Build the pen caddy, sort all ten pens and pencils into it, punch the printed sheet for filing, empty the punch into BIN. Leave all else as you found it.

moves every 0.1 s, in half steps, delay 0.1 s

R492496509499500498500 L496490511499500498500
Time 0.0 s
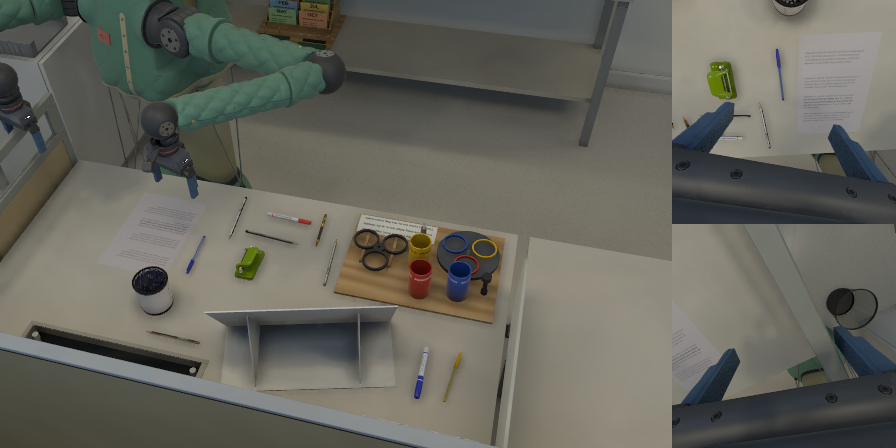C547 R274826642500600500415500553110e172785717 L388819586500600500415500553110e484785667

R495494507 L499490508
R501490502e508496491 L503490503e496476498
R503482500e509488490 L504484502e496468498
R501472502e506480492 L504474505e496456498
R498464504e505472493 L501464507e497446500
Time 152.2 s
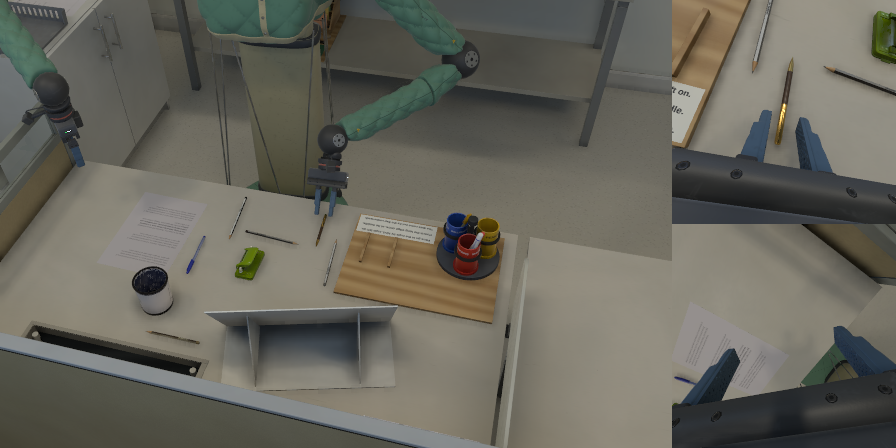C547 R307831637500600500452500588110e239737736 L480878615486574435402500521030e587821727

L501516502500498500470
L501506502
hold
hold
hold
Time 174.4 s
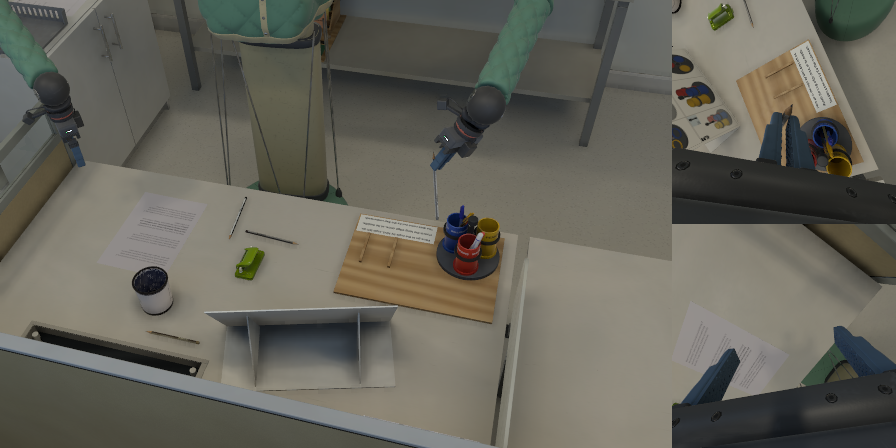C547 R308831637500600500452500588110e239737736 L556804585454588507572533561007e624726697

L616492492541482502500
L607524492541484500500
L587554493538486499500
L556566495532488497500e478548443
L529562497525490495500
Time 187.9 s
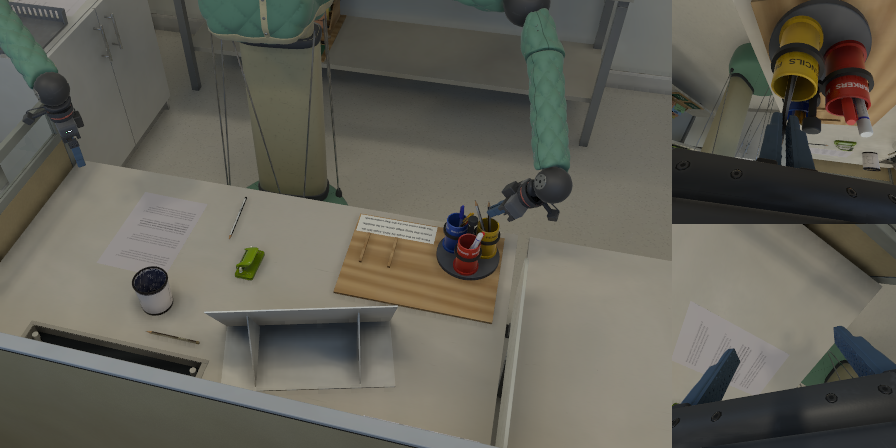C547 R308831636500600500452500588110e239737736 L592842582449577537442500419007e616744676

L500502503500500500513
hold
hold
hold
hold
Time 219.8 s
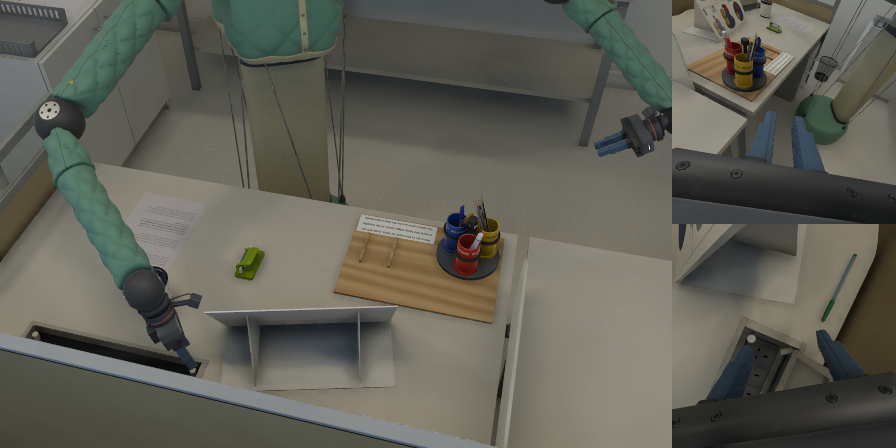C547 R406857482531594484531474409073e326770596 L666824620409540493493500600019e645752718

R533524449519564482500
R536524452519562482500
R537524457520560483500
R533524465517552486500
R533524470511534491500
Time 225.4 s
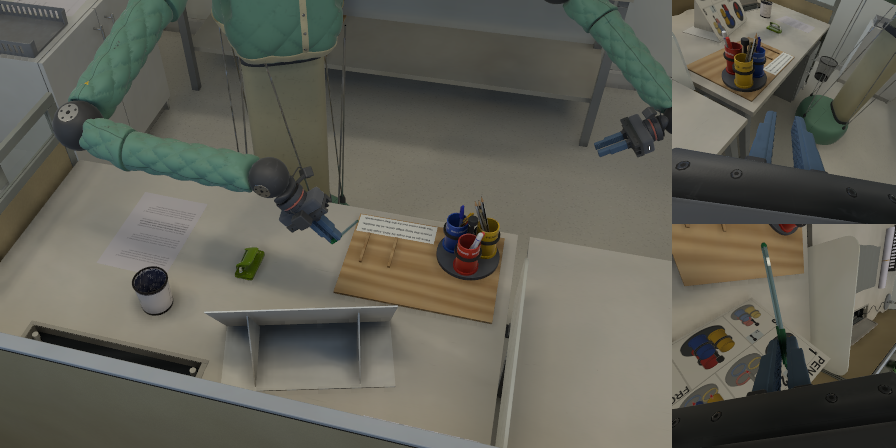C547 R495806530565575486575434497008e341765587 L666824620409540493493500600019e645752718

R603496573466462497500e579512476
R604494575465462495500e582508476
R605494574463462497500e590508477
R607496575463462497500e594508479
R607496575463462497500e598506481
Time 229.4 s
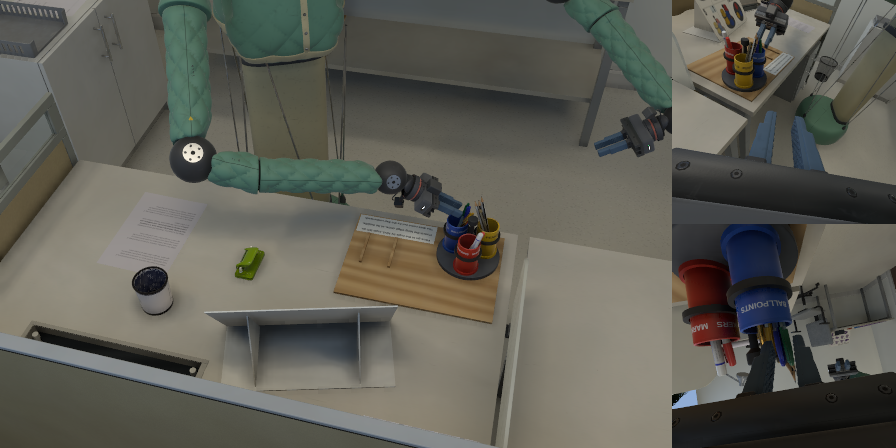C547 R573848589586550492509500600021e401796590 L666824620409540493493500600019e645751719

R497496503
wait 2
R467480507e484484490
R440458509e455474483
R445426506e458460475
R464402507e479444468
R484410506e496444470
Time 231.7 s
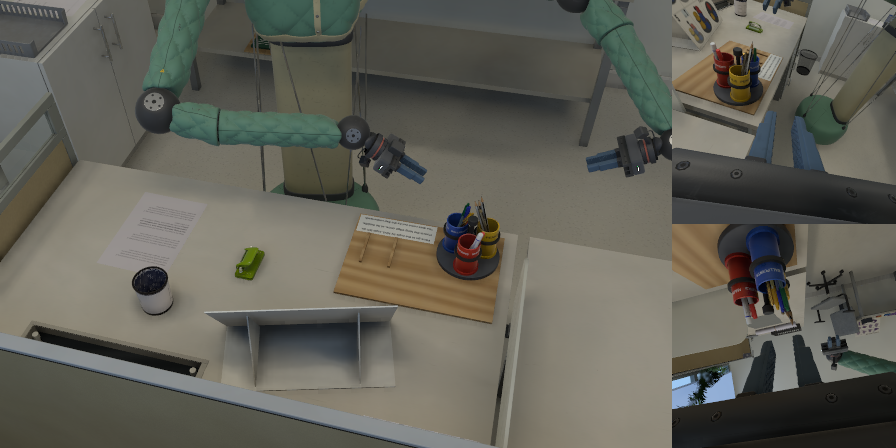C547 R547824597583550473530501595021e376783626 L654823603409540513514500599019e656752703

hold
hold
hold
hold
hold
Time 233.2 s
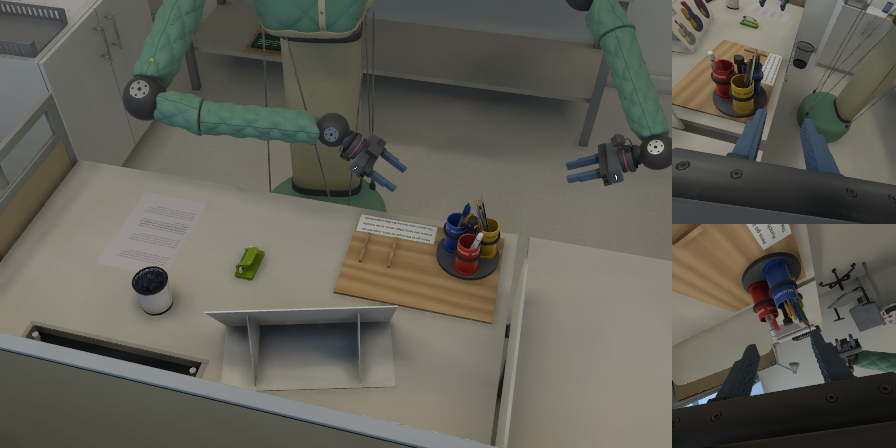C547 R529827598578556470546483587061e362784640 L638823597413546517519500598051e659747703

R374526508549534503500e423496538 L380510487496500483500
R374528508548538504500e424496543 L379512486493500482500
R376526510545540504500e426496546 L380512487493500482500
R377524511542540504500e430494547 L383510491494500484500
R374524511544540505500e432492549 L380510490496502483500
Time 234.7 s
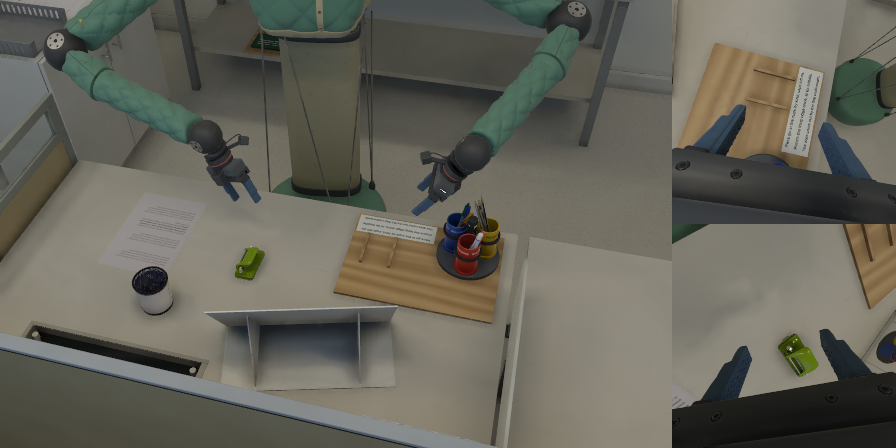C547 R426849604539591485572460444080e303774685 L540836586446583511523502597085e646762679

R371524511524554514500e469482541 L380516490496502483500
R371522511521554513500e472480539 L382516489496502483500
R373522509520554512500e475482536 L383516488496502483500
R374522508519554513500e478484533 L385516489494500484500
R374522511518556516500e483486530 L385516489493500482500
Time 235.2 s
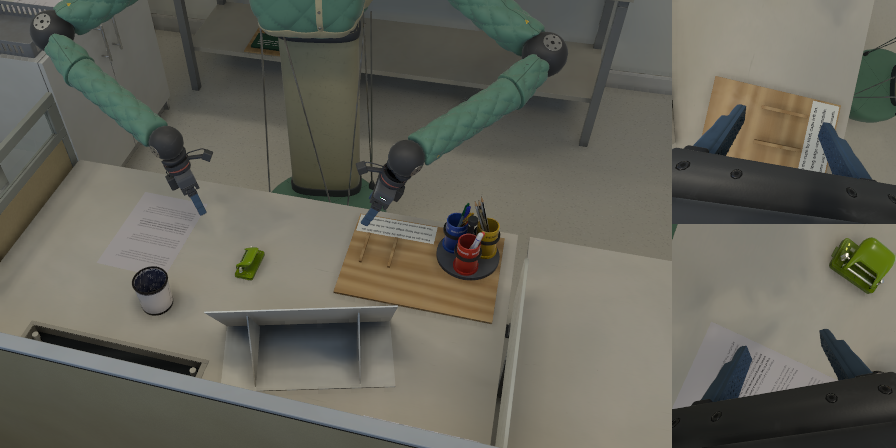C547 R391856607523597492536484408080e293768699 L508841583461591509525502597085e627773657

R377522511516554516500e485488528 L387516489496502483500
R378522513511554517500e488490523 L385516489496502483500
R384518510510552518500e490492519 L387518489496502483500
R405512508507544515500e495494509 L387518489496502483500
R428510508506532511500 L387522489496502483500
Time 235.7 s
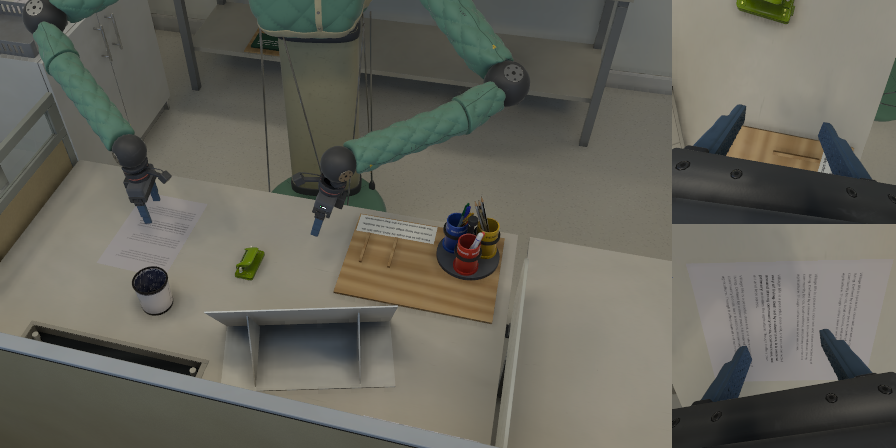C547 R360863609507600497491498400080e287763709 L479846579475597505527501596085e600780637

R464504504502518506500 L389520488494500484500
R491498502 L390522490494500484500
L393522490494502484500e362506456
L401524491496502485500e366502463
L418526492497502487500
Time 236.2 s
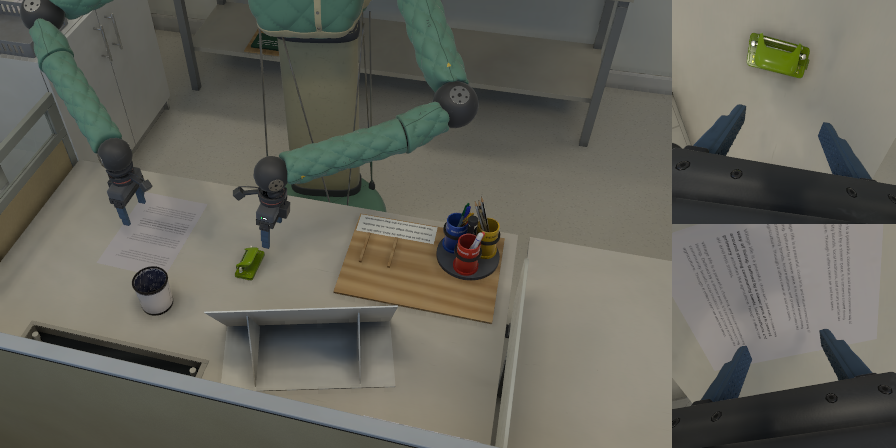C547 R346865610500600500471500404080e286762712 L445854575493600502528500596085e565783623

L442524496498502491500
L473512499499500496500
hold
hold
hold
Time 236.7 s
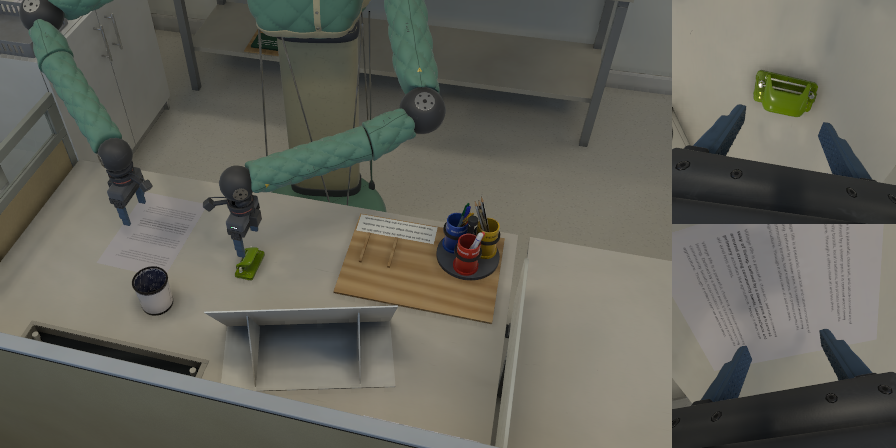C547 R346865610500600500471500404080e286762711 L431859574501600501529499596085e548784620

hold
hold
R501498502 L501498502
R503498500 L504500499
hold
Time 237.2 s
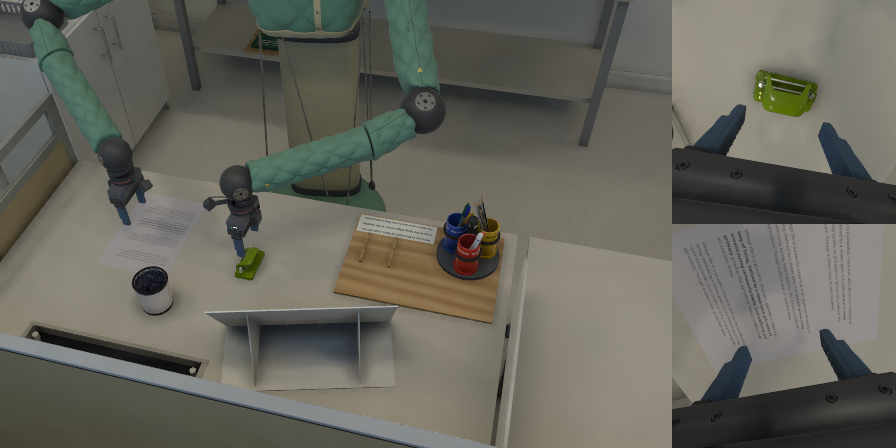C547 R346865610500600500471500404080e286762712 L431859574500600501529499596085e548784619

hold
hold
R505526503 L503524503
R507558502 L503552503497500500500
R507572502501500502500 L503564503
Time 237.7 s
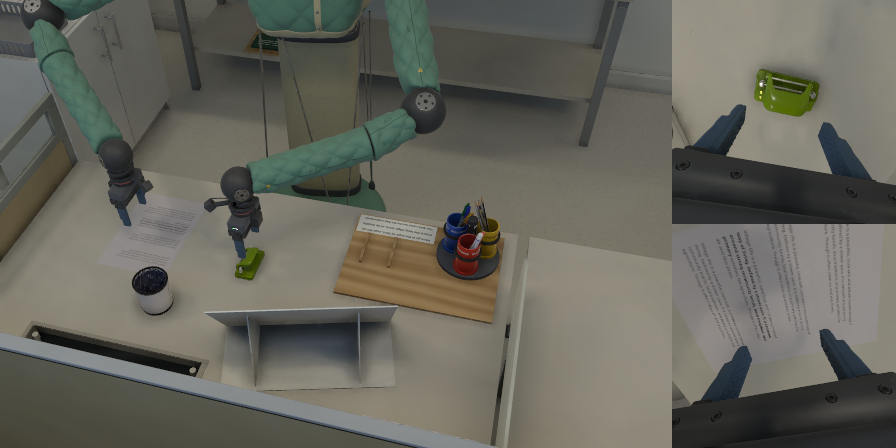C547 R347866610500600500471500404080e287763711 L431860573500600501529499596085e548785620

R505562503 L503556503
R504546505 L503544503
R503526503 L504528505498500501460
R501508502 L503512503498500501460
R503502503 L503502500500500500460
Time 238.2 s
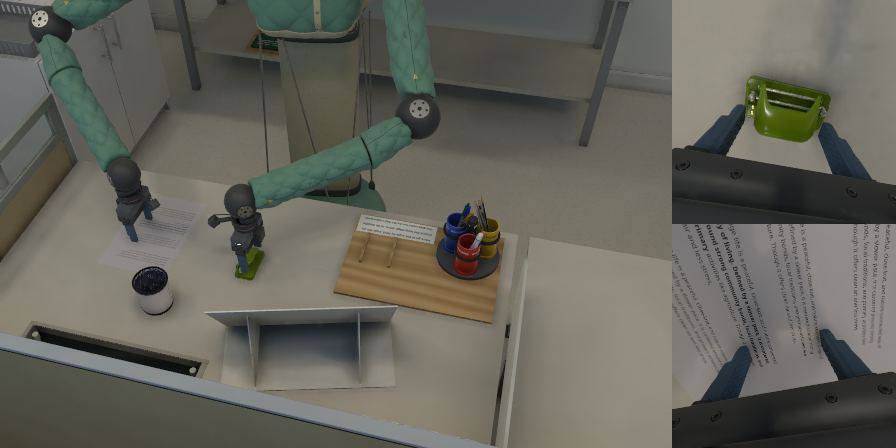C547 R348883610500600500471500404080e290770708 L431876574500600500529500596085e546792623

hold
L501496502500500500460
L501496502500500500490
R503502503500496500500 L501496502500500500490
R505502512500484500500 L501496502500500500490
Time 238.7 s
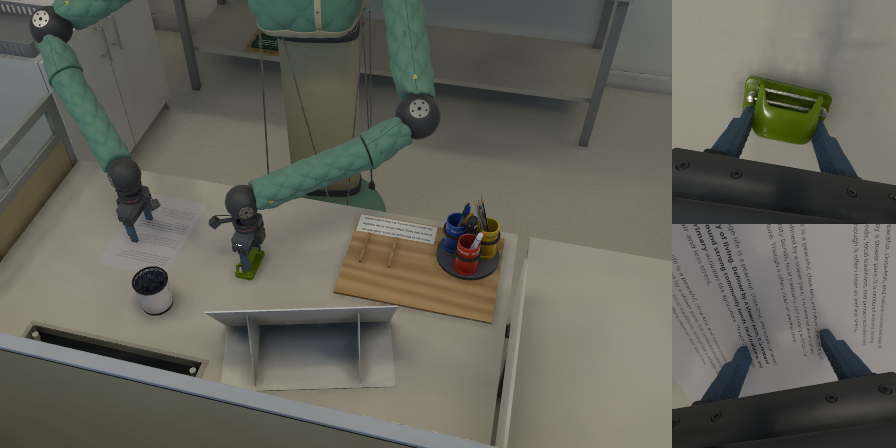C547 R348883610500600500471500404080e291770708 L432876574500600500529500596065e545792623

R507502521500470500500
R508502525500464500500
R509502526500462500500e501496494
R510502528501460502500
R512502527501460502500
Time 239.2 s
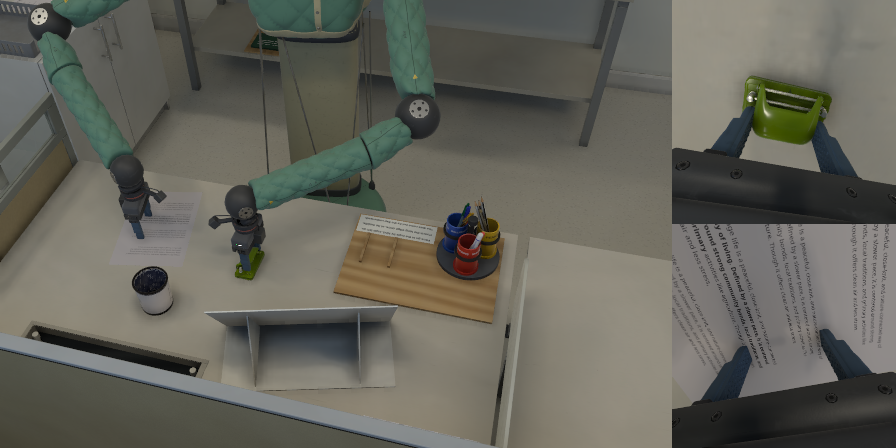C547 R349883614500600500497500400080e289768710 L432876574500600500529500596065e545792623

R513502525500460500500
R513502525500460500500
R515502527500462500500
R515502527500462500500
R517502527500460500500
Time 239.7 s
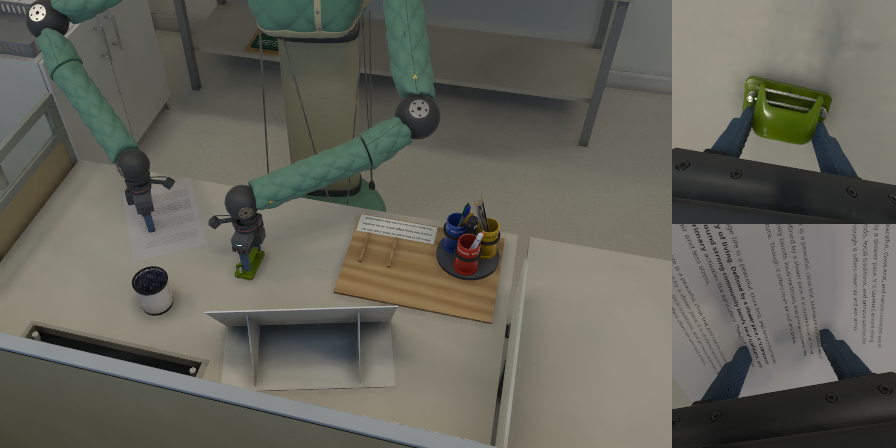C547 R352883620500600500533500405080e288767711 L432876574500600500529500596065e545792623

R517502527500460500500
R517502527500460500500e502498490
R519502529500460500500
R521502529500460500500
R520502530500462500500
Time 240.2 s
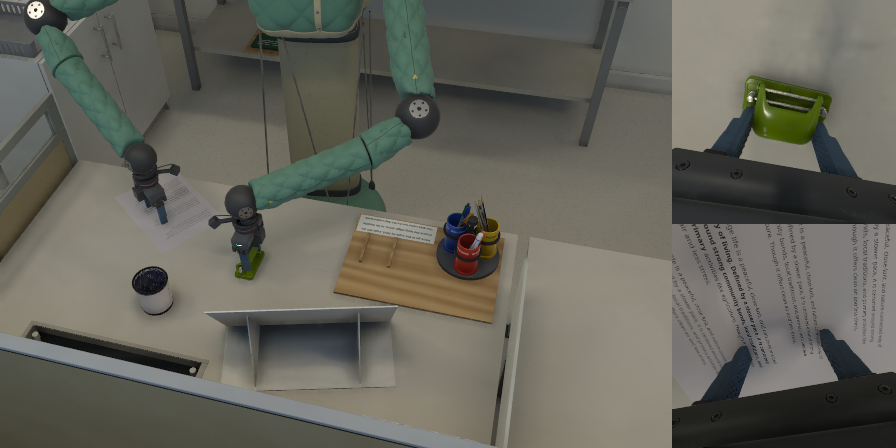C547 R356883627500600500565500424080e287765712 L432876574500600500529500596065e545792623

R520502530500462500500
R520502530500462500500
R524502532501460502500
R522502533501462502500
R522502533502462499500
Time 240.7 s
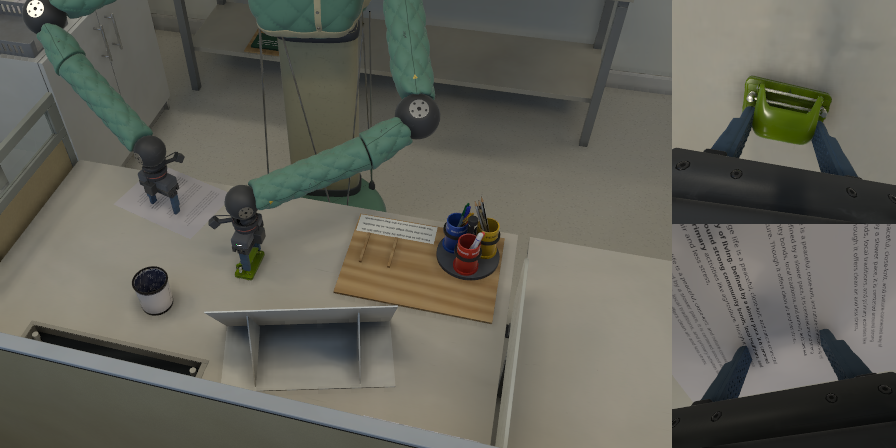C547 R361883633500600500586500449080e286764714 L432876574500600500529500596065e545792623

R520502530502464499500e504500489
R514502520501478502500
hold
hold
hold
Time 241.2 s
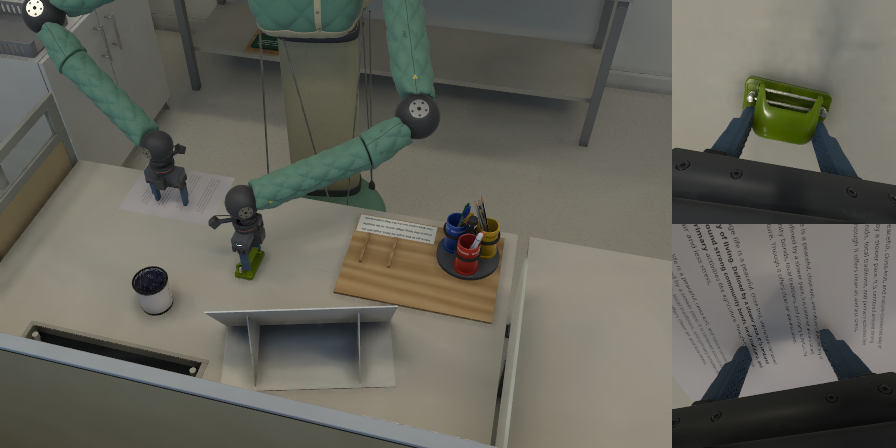C547 R365883639500600500596500474080e286763714 L432876574500600500529500596065e545792623

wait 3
L504496502
hold
hold
L501496502
L500492503
L497474513500494500500e492490494
L490456529500486500500
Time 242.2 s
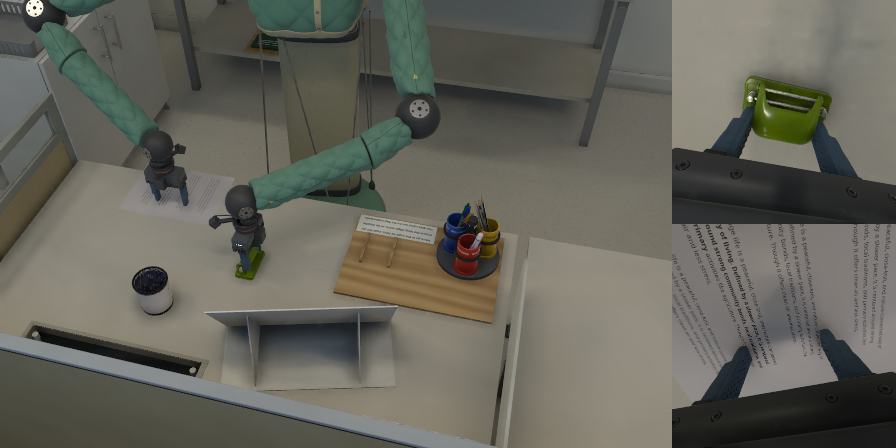C547 R365883639500600500596500474080e286763714 L432876574500600500529500596065e545792623

L473456564501472502500
L457472598501460502500
L448482616500456500500
L443486620500454500500
L442490621500452500500e455546527
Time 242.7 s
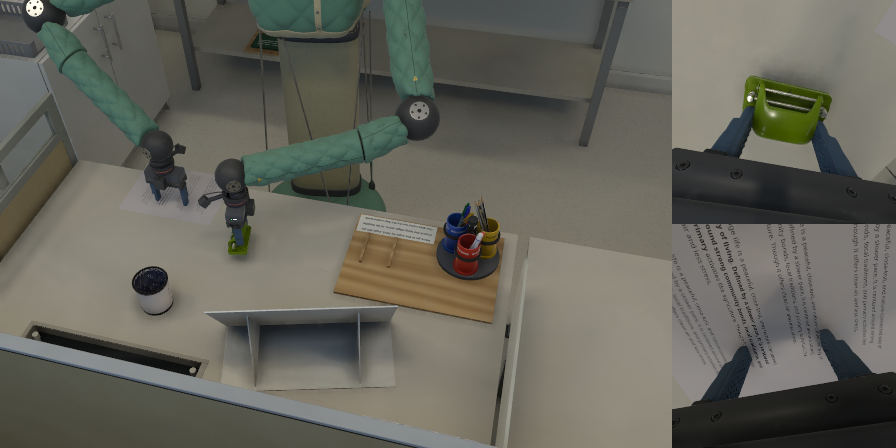C547 R365883639500600500596500474080e286763714 L423868593500600499501501600065e544795625

L445492618500452500500e453546528
L445492616501452502500e449550532
L445494618501452502500e445554540
L443494620501452502500e439556545
L443496620500452500500e437556550
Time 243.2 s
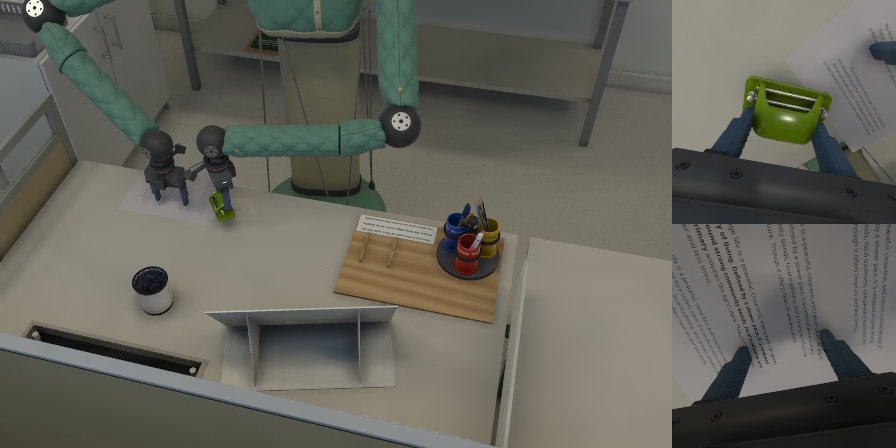C547 R365883639500600500596500474080e286763714 L409866622500600500461500592065e533809634

L446496617500454500500e435556554
L445496621500452500500e432556562
L445498618501452502500e430554566
L443500620501452502500
L447502614500454500500
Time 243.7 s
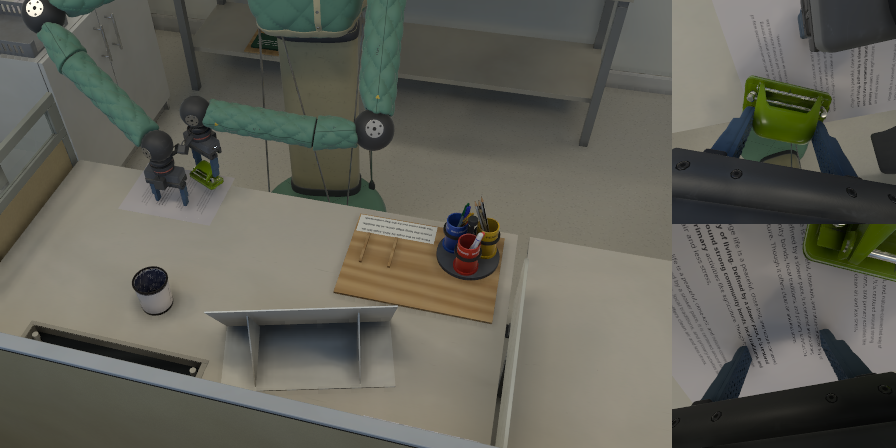C547 R365883639500600500596500474080e286763714 L391866658500600500421500561065e516825650

L449502610500456500500
L459506589500464500500
L469508570501472502500
L485504536500486503500e476510525
L497498513e487498503
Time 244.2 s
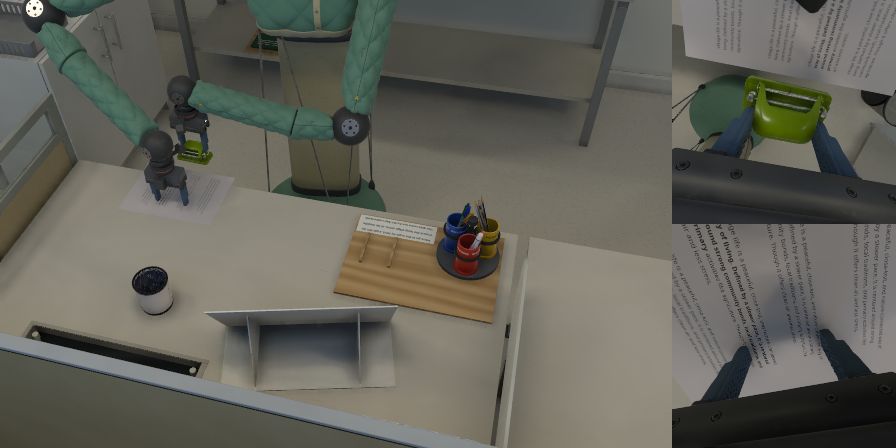C547 R365883639500600500596500474080e286763713 L378868684500600500404500528065e502837670

L503496500500498500500e492496496
hold
hold
R501502504 L500518497500502500500
R502502506 L499540493
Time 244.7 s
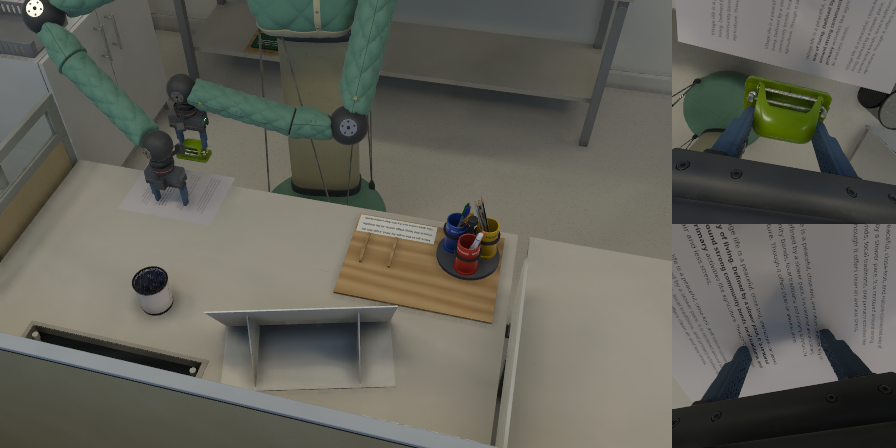C547 R365883639500600500596500474080e286763713 L378868686500600500403500526065e501837671

L501546494
L500540497500500500500
L503524497
L500504497
L499496493
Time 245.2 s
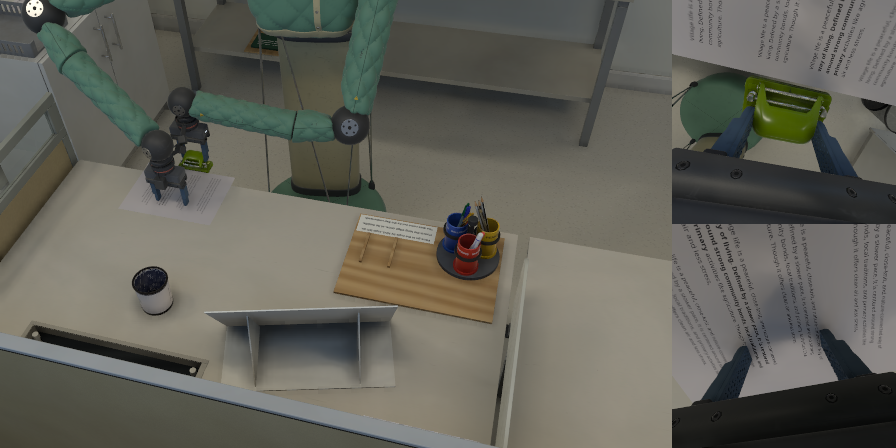C547 R365883640500600500596500474080e286763714 L377879684500600501404500527065e502838673

L498496488
L498494488
L498492491
L498494488
L498496486
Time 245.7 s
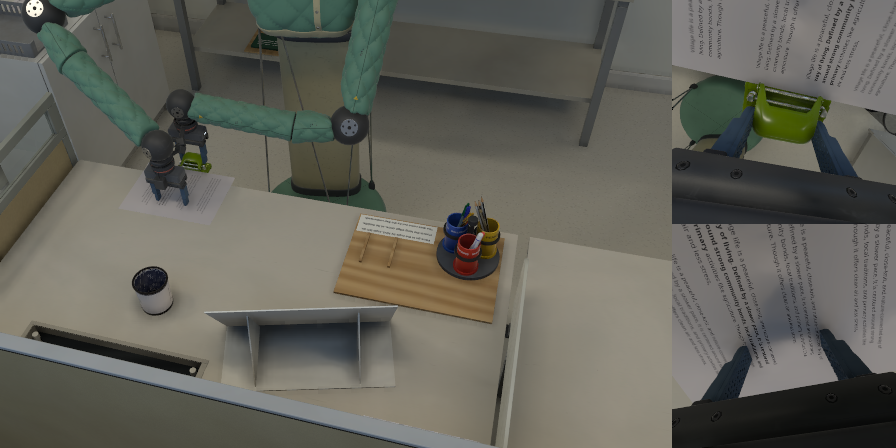C547 R365883640500600500596500474080e286763714 L376879681500600501404500527065e501838672

L497496484
L495496481e486486486
L496496483
L500498487
L501498494
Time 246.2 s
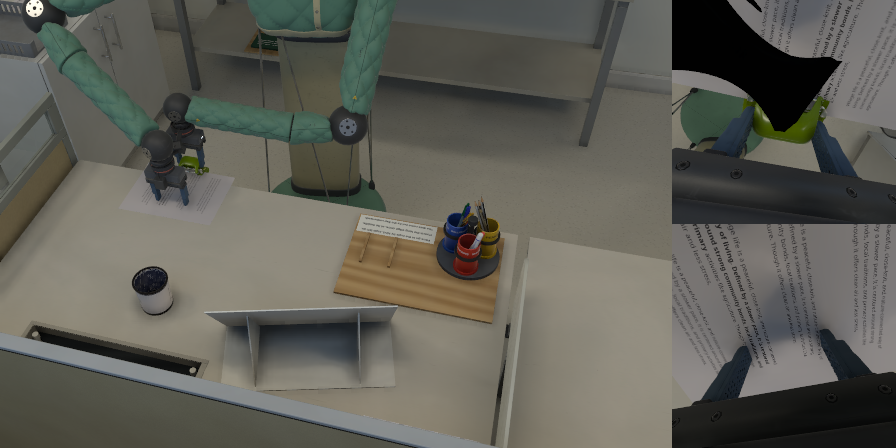C547 R365883640500600500596500474080e286763713 L375878676500600500404500527065e500836669

hold
hold
hold
hold
R501502504 L501490502
L501482502
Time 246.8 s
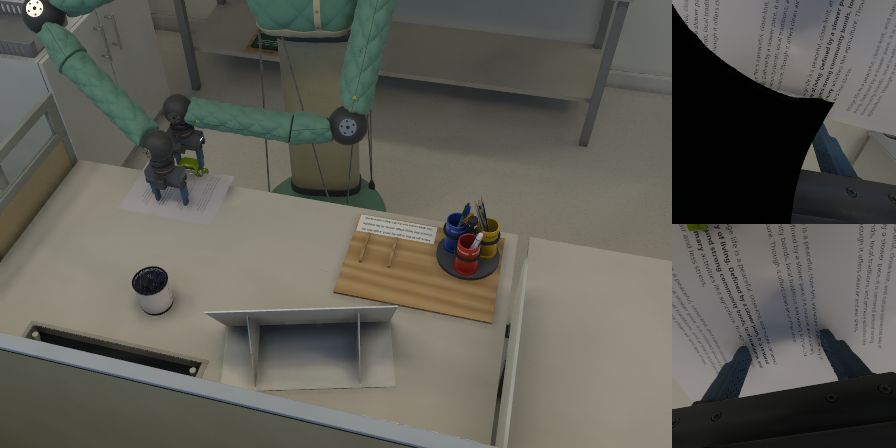C547 R365883640500600500596500474080e286763713 L375879675500600501404500527065e500835669

L501480502
L503480500
R500502500 L501486494
R498502491 L498492488
R495502478 L494496477
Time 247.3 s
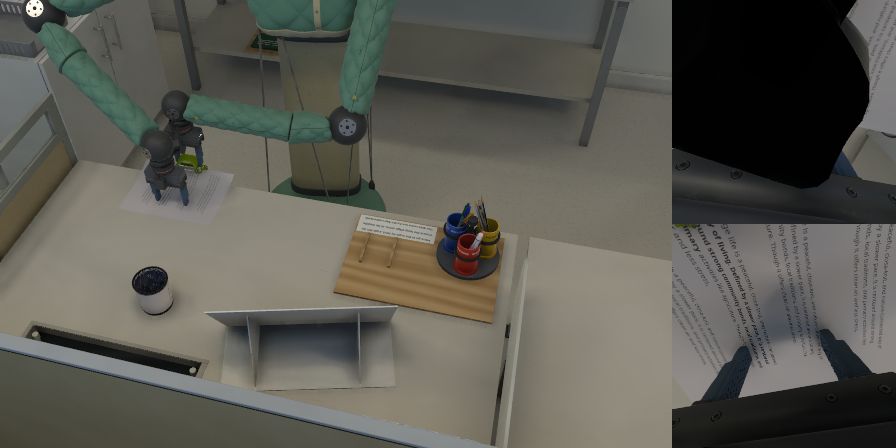C547 R365883639500600500596500474080e286763713 L375875675500600501404500527065e500835668

R490502466 L492496465
R488502458 L490496456
R487502453 L489496455
R488502458 L490496459
R491502464 L491496464e482482481
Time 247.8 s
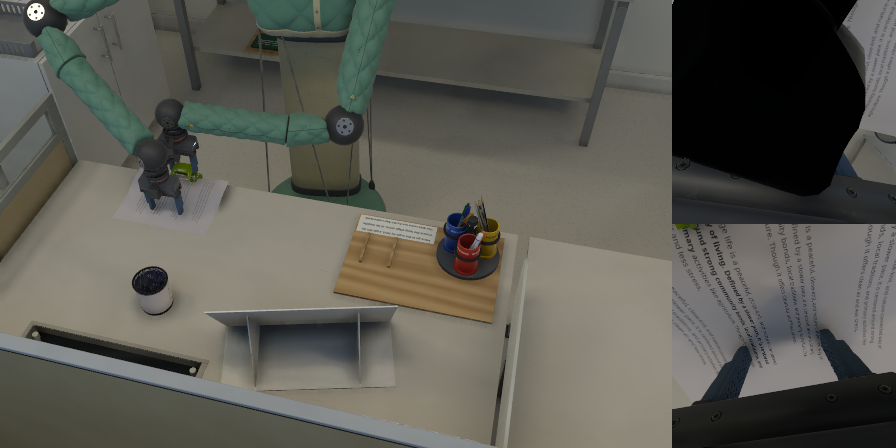C547 R362883629500600500596500474080e288765709 L372875664500600501404500527065e498832665

R492502475 L495496475
R497502487 L498498486
R499502496 L499502496
L500502500
hold
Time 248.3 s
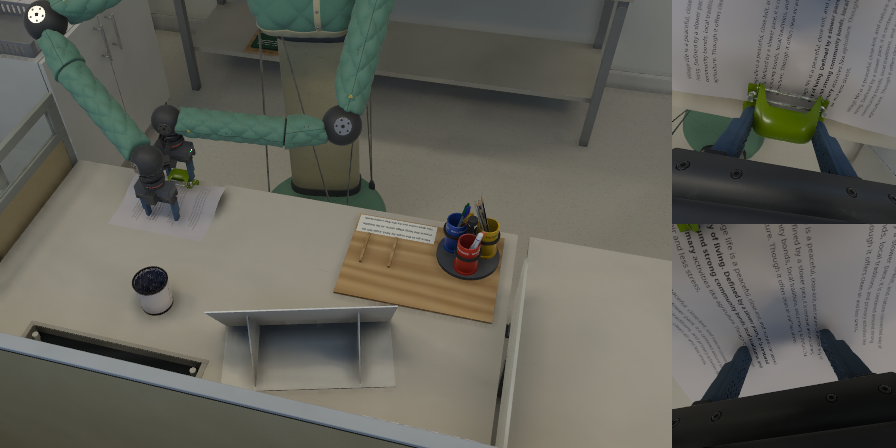C547 R361883624500600500596500474080e289765707 L370875659500600501404500527065e496830662

L504498502500500500513
hold
hold
L501496502
hold
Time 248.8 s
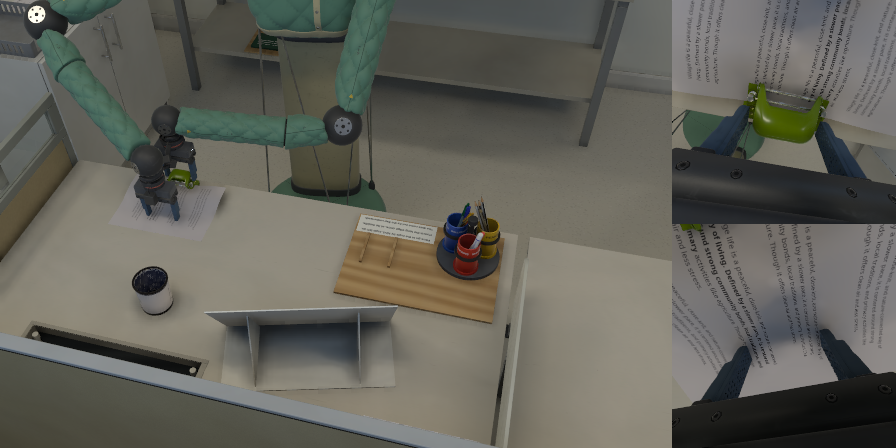C547 R361883624500600500597500474080e289765707 L370876659500600501404500527078e496830663

hold
L503468503
L502442506498500501460
L502456506498500501460
L503484503499500498460
L503496500499500498460
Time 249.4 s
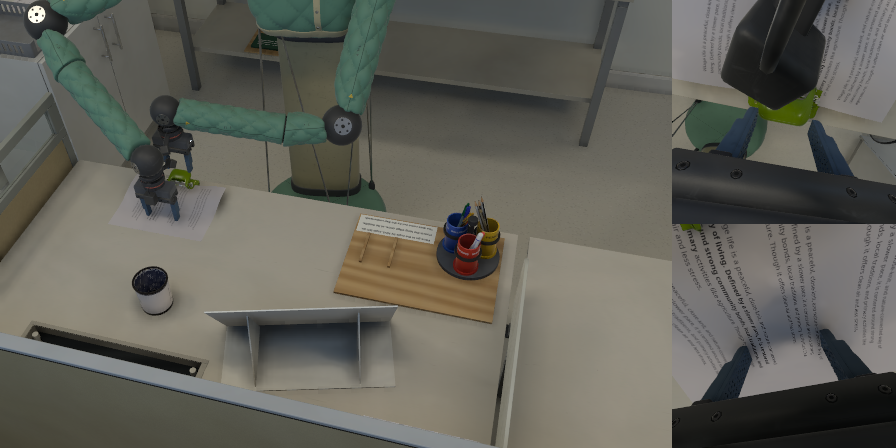C547 R361883624500600500596500474080e289765707 L370868660500600500404500527059e496829661

L503498500500500500462
hold
hold
hold
L501498502
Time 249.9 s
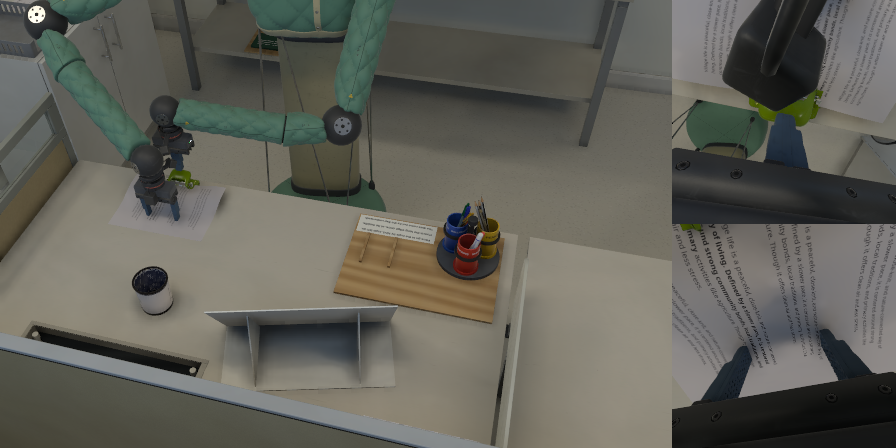C547 R361883624500600500596500474080e289765707 L371868659500600500404500527000e496829661

L502510506
L502524509
L505530509
L505528509e497502503
L505526506
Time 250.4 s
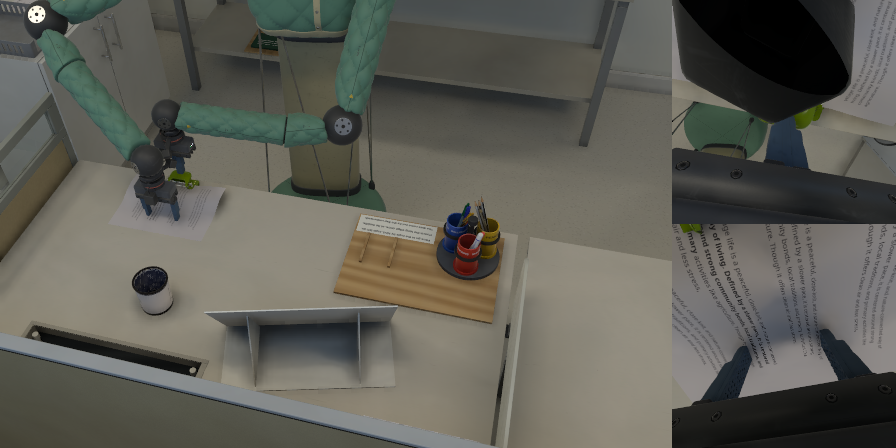C547 R361883624500600500596500474080e289765707 L371873661500600500404500527000e496830663

L503526503
R501502502 L504534502
L503538500
L503536500
hold
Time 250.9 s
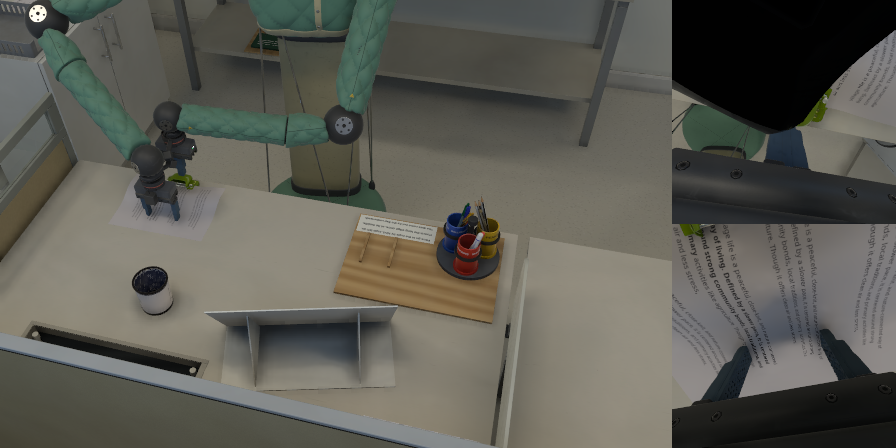C547 R361883624500600500596500474080e289765706 L371875661500600499404500527000e496830663

hold
L502508496
L501486494
L499466493
L499454493501500502540
L501460494500500500540
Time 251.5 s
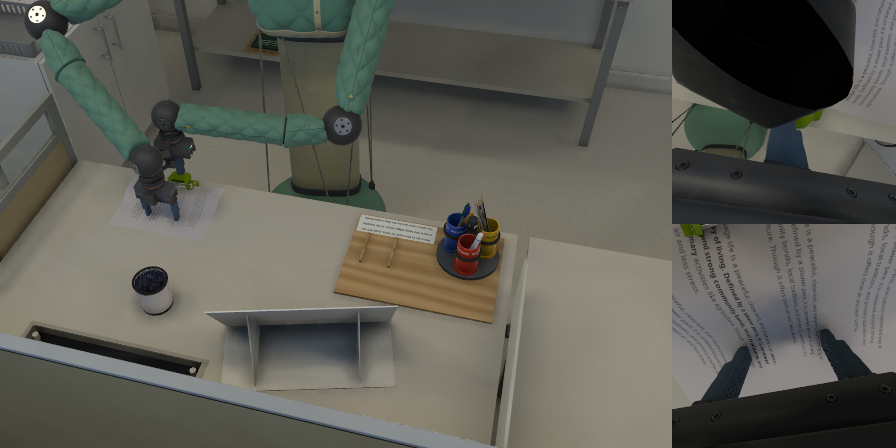C547 R361883624500600500596500474080e289765706 L370872660500600500404501527000e496830662

R501502502 L501470494500500500540
R497502484 L502482496500500500540
R491502464e514504470 L502492499500500500540
R486502449 L503498500500500500533
R484502443
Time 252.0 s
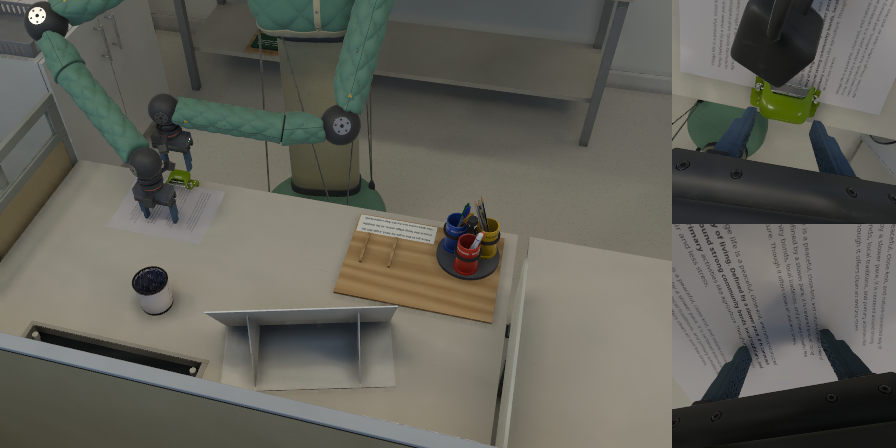C547 R360883620500600500597500474080e290765704 L370866658500600500404500527073e495828661

R487502446
R487502453
R493502472
hold
hold
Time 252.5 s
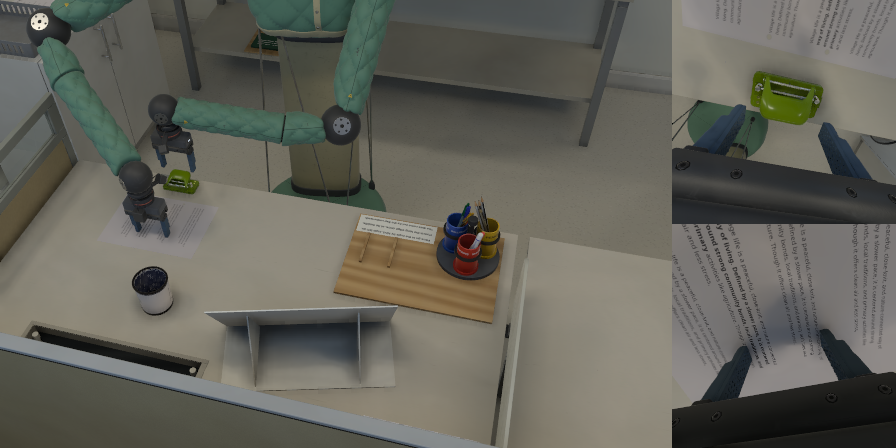C547 R356883607500600500597500474080e293767698 L370866658500600500404500527085e495828661

hold
L500524500e494500499
L500550497501500502500e497504505
L500550497e498506510
L501532502498500501460e494504508
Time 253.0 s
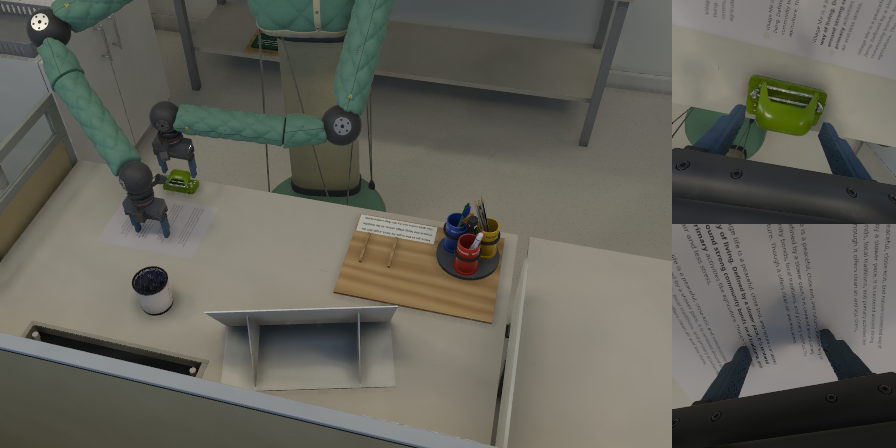C547 R356883607500600500597500474080e293767698 L370872658500600500404500526085e496829661

L501516504498500501460
L501504502500500500460
hold
hold
hold
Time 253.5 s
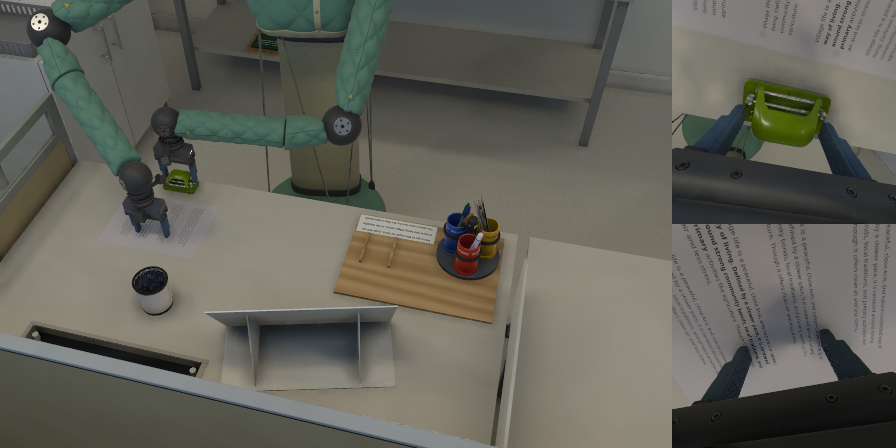C547 R356883607500600500597500474080e293767698 L370877658500600500404500527085e496830662

L503496503500500500460
L503496503500500500490
L503496500500500500490
L503496500500500500490
hold
